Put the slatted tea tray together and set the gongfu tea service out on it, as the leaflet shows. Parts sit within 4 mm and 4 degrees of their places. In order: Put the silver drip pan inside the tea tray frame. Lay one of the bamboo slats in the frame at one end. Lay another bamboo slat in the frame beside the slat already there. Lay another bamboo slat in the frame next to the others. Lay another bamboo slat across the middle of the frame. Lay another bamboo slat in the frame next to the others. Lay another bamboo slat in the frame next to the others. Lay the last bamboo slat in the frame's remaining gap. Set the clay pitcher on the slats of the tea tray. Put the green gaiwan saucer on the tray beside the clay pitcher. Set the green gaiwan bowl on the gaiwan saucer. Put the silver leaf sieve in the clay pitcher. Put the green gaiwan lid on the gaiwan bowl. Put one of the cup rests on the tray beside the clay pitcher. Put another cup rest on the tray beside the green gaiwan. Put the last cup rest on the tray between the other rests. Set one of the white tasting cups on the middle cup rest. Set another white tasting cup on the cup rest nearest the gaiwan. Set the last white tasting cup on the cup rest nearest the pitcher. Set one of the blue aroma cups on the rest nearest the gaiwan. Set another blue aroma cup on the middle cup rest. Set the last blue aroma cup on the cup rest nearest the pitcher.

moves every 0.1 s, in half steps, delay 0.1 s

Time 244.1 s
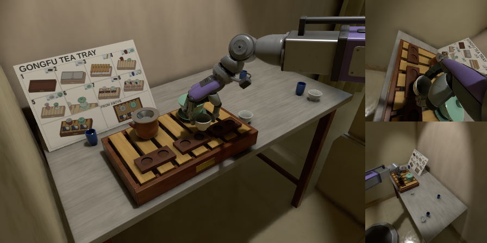C535 R512609403501600500400501493043t515515622i524573623m506573623r492528565l484531556e561556396

R503514500
hold
hold
hold
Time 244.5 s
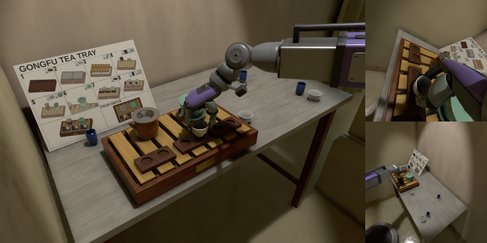C535 R510613403500600500400500493043t515515622i524573623m506573623r492528565l484531556e560559396

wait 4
Rt500513498i500494500m500493498
hold
hold
hold
R503502500502500501500
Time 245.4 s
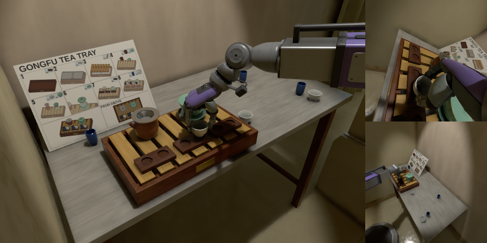C535 R510613403500600500400500493043t515515622i524573623m507573623r492528565l484531556e560559396

R503506500506498502500
R503510500
R501510498
R501512498
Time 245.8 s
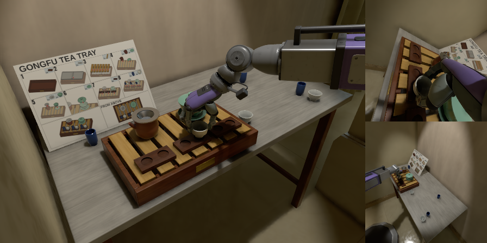C535 R510615403499600503400499492043t515515622i524573623m507573623r492528565l484531556e560561395

R503510500
hold
hold
hold
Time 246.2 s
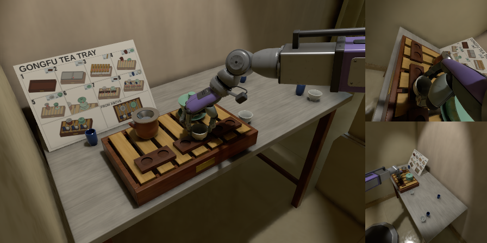C535 R510617402499600503400499493043t515515622i524573623m507573623r492528565l484531556e560563395

R502500501t501510498i499495499m500495498
Rt500503500i500498500m500498500r500500499
Rt500499500i500501500m500501500r500500499l499500500
R503498500r499500500l500500499
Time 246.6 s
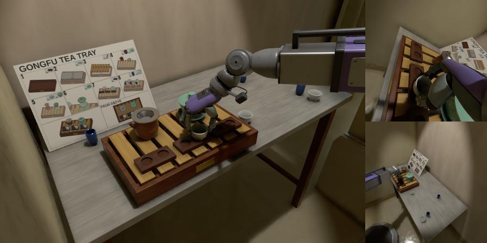C535 R510617403499600503400499493044t515515622i524574623m507573623r492528565l484531556e560563395

Rt500499500i500501500m500501500r499500500l501500500
Rt500499500i500501500m500501500r501500500l501500500
Rt500497500i500503500m500503500r501500500
Rt500494500i500507500m500508500r500500503l499500504
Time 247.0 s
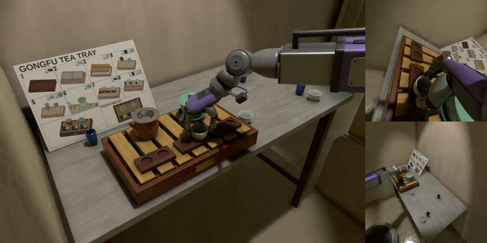C535 R510617403499600503400499493047t514513622i524575623m507575623r492528565l484531556e560563395

Rt500492500i499512500m500511500r499501505l499500505
Rt501491499i499512499m500511499r499501505l499500510
Rm500508499l500500505
Rt500498500m500504500r500501503l500501508
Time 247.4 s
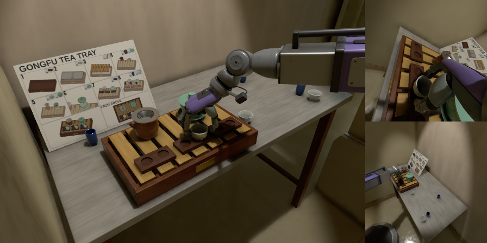C535 R510617403499600503400499493067t515504622i524587623m507586623r492529570l483531561e560563395

Rt500502500r500501503
Rr500501503l500501506
R502494501t500503500r500501503l500501502
R503478500r500501502l500501502
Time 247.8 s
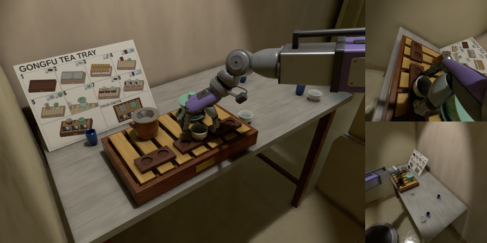C535 R510617403499600503400499493071t515504622i523590623m507590623r492530575l482531568e560563395

R504458501t500501500l500501502
R515442507
R527440518
R554462536
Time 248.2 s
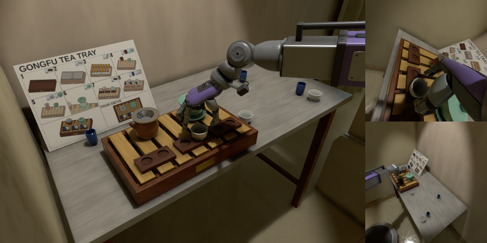C535 R511610403499600503400499492069t515506622i523590623m507590623r492532578l482532570e561557395

R581492553
R597508562
R597512562
R597514562
